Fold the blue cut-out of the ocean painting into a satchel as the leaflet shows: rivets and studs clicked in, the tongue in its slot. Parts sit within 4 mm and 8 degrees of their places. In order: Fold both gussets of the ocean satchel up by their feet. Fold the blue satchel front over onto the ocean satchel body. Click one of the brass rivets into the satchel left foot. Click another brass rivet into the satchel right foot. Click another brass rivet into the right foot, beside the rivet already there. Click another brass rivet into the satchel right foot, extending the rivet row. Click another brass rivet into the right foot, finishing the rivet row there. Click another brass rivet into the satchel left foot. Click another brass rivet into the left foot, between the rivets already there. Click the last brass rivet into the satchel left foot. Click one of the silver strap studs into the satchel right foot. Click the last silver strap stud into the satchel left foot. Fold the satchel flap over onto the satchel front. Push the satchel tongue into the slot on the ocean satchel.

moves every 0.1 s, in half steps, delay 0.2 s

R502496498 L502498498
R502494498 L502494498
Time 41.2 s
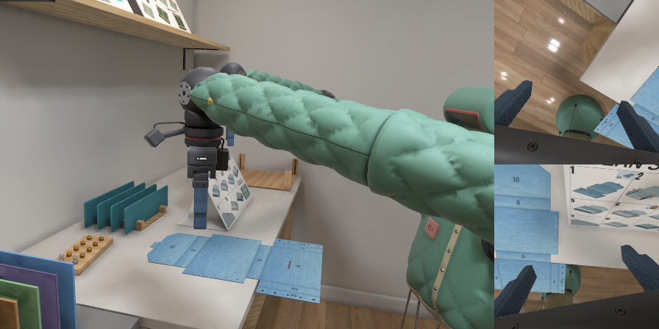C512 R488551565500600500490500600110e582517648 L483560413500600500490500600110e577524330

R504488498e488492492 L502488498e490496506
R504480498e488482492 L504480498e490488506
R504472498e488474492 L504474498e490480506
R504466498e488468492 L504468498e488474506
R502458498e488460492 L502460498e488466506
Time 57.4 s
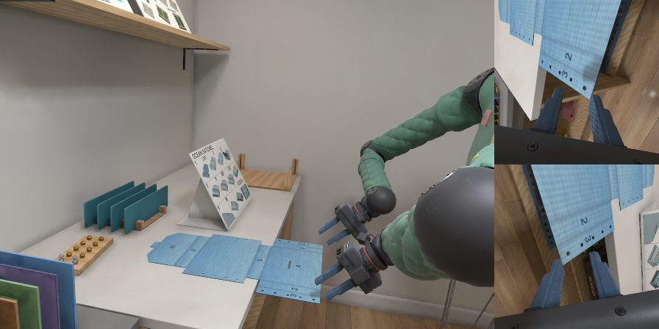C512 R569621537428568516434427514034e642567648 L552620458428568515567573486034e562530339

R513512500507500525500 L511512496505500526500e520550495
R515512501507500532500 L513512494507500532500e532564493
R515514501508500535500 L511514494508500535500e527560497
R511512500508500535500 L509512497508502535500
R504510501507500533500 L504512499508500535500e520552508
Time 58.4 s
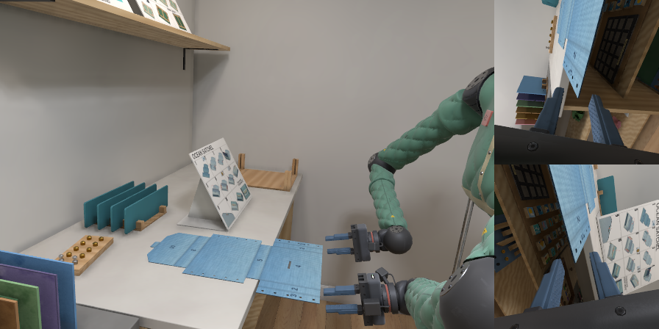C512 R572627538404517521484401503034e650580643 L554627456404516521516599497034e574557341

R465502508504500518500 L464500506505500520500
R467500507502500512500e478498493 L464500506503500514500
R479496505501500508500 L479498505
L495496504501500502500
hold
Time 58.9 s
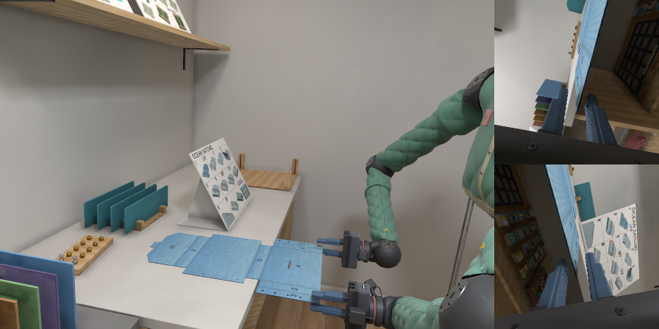C512 R563628539402500521500400500024e647581640 L546628458402500521500600500024e575562343

R504498501500500500476 L502498499500500500476
L502498499
hold
hold
hold
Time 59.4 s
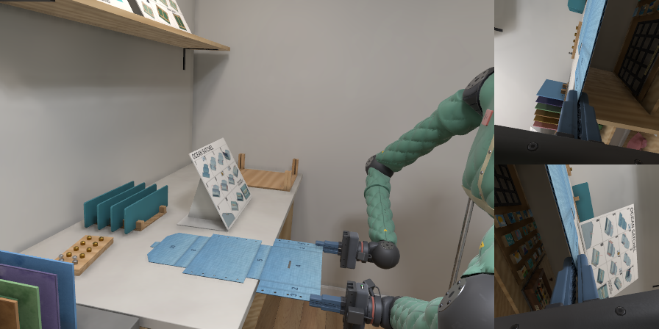C512 R563628540402500521500400500001e647581640 L546628458402500521500600500001e575562343

hold
R500492500509500497500 L503492501491500503500
R500486500521500495500 L503488501479500505500
R501482497532500493500 L503482503468500507500
R501480496539500491500e478486503 L504478505461500509500e481482507
R500476494541500490500e473484501 L503474508459500510500e476482510
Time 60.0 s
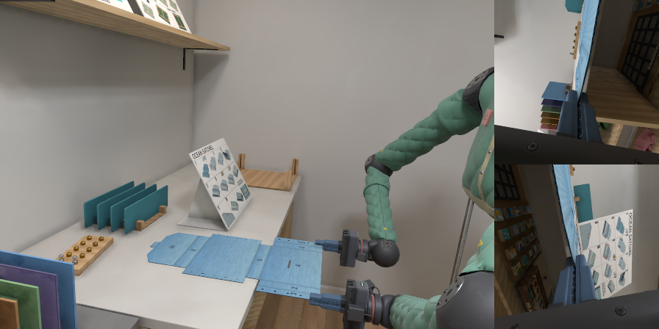C512 R563626539402500521496401485001e646580641 L546626458402500521497599485001e574561343

R499474492544500491500e472486499 L503474509457502511500e492492503
R499476490544500491500e471488497 L504476511457500511500e507504495
R500478487544498491500e471488495 L505478513457500511500
R499478485544498491500e470488493 L505478515457500511500
R499480484544500491500e470490492 L505480515457502511500
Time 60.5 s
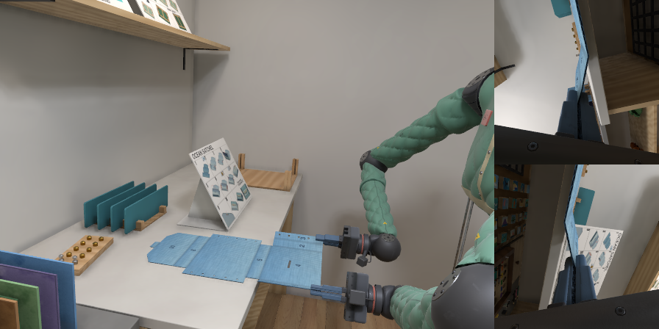C512 R563621538402500521488416448001e639576641 L546621460402500521489584447001e573559343

R498480482544500491500e467490490 L504480518457502511500e499506504
R498482482541498490500e467490490 L507482519457500511500e507514502
R498484482543498489500e466490488 L508484518457500511500
R497486480543498489500e466490487 L505484521456500509500
R497488480541500490500e464492483 L505486521456502509500e486500520
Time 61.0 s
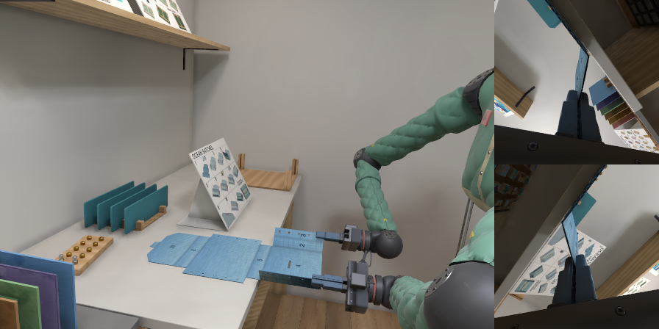C512 R562616534402500521482445418001e631573639 L547617464402500521483555418001e571559346

R497490478541500490500e462492483 L505490521457502511500e503514509
R497490478544498491500e462490483 L508492523457500511500e498516513
R498492475541498490500e480504484 L509492525459500510500e485506524
R494496470529500492500e500524481 L509496531472502505500e480504533
R494504466e499530473 L510502535488502502500e483512536
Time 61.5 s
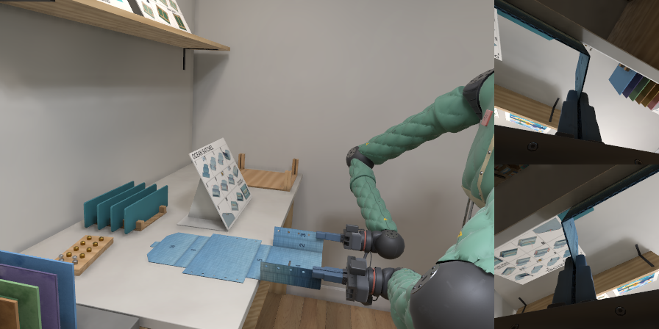C512 R561614528402500521479483404001e624573634 L548614470402500521479517404001e568561350

R494514466487498500500 L511516537511500496500e492526532
R496524470466498506500 L509526531533500491500e507536525
R497530480456500507500 L507532519542502487500e515534512
R500528489456500507500 L505530507544502487500e519526500
R502518499456500507500 L502520499544502487500e520518491
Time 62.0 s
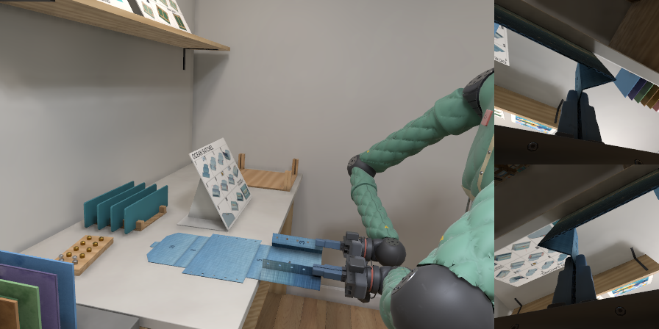C512 R559619520402499521480470407001e625582627 L550619477402498521480530407001e568568357

R502506506454498508500 L502506495544502487500e518508485
R503500508454498508500 L502500493546500486500
R505498507454500508500 L502500493544502487500
R505498507454500508500 L502498493544502487500
R503498508456500507500e519506506 L502498495544502487500e512504487
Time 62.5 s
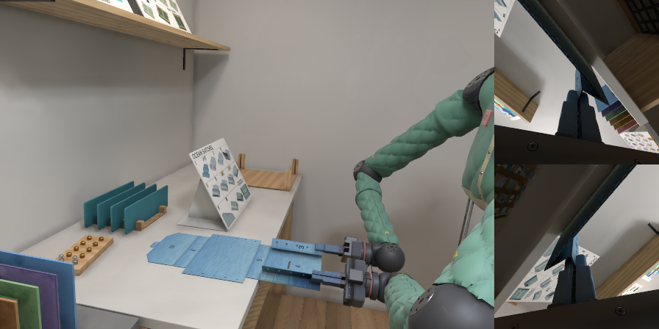C512 R559622522402499521485433427001e633586628 L549622476402498521483566427001e574572353

R503498508456500507500e517504505 L501500496544500487500
R502500506456500509500e518508504 L501500496545500489500
R502500506455500509500 L502500495545500489500
R502500506455500509500 L502500495545500489500
R504500505455502509500e519508500 L502500495545500489500e514504491
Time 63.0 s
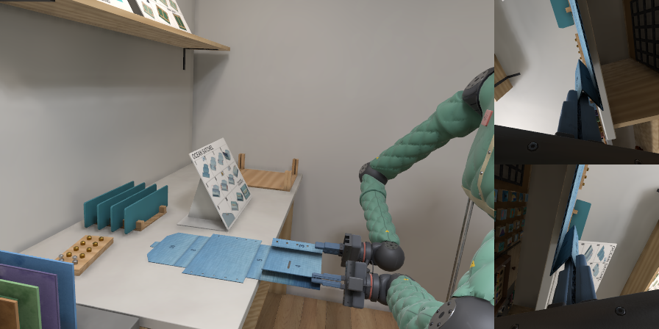C512 R560622524402500520492409460001e639588630 L549622474402500521491591460001e579574349

R504500505455502509500 L501500496545500491500
R503496509458502508500 L499496492544500491500
R503488516464502506500 L499488484535500490500
R501472527477502493500e510478528 L489472470518500485500e504466463
R497458533490502478500e499462539 L482458462500500477500e496442451
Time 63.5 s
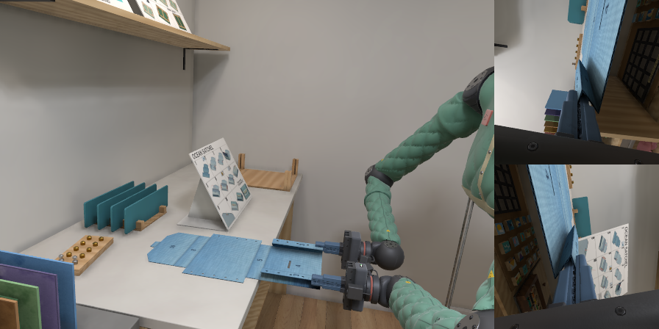C512 R560621526402501520499400498001e646589632 L548621471402500521500600497001e584574345

R483450523493502467500e485460531 L474450467493500467500e490430453
R472450504491502461500e469468515 L471450485491498461500e482436468
R465450495491502456500e457470504 L468450492490498459500e476436479
R462452494491502456500e449470499 L465452495491500456500e473432482
R460456495491502456500e444468496 L461456497491500456500
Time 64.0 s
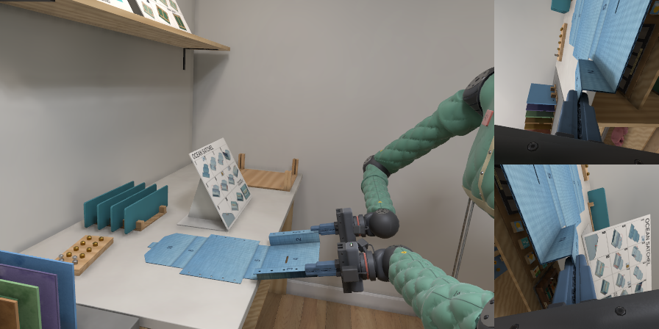C512 R555609530407532519469405507001e641580639 L541609465407531520530595493001e581557334

R458460496491502456500e440468493 L459458497489500457500
R454462497491502455500 L456460496489500455500
R453466499491500455500 L454466497491498456500
R451470498491500456500 L451468498491498456500
R449474499491502455500e428454483 L447472499489500455500
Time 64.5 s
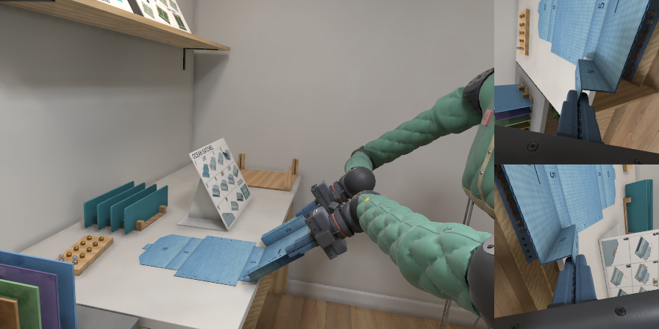C512 R542599529428567515434426514001e626571637 L528599463428567516565574486001e573539331

R445478500491502455500e428450481 L447476499489500455500
R443480501491500455500e436464474 L445480500489498457500
R445486500491502456500e441478465 L446484502489498457500
R443490501491502456500 L443488501489498455500
R441496501491500455500 L442494499487498458500
